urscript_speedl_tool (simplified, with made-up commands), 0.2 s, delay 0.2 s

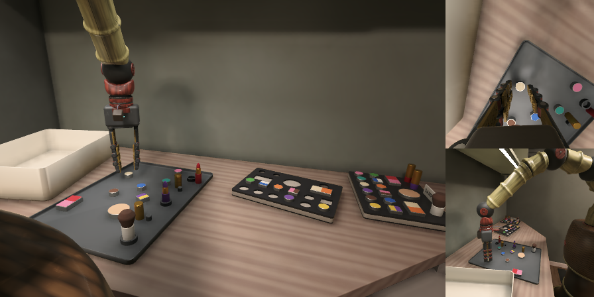R -286 301 755, 0 100 0, 96 0 27, 37. Base. Camera 350, 1 31 95, 100 -2 0

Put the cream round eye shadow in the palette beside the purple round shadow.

speedl(in_tool([0.000, 0.000, 0.012, 0.00, 0.00, 0.00]), a=5)
rq_move(183)
set_base([0.000, 0.000, 0.00])
